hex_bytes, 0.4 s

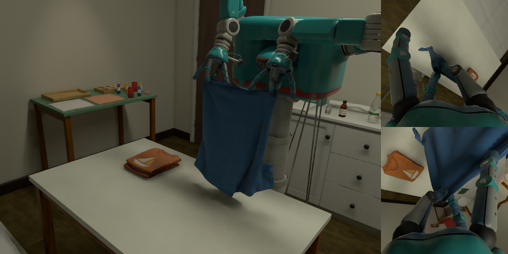R 81 214 1165, -30 89 -34, -59 -45 -67, 0, tips 0 0 124, 83 0 119, 0 11 127, -75 0 122. L 268 211 971, -31 89 -35, -59 -47 -66, 0, tips 0 -5 121, 76 0 122, 0 -12 127, -76 0 122. Base. Camera 655, 1 33 94, 100 -3 0

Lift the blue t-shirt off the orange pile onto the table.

7FB7DE80B800800800FFC8008008008008008008008008008008008007FA7E681A800800800FFF800800800800800800800800800800800800800800800
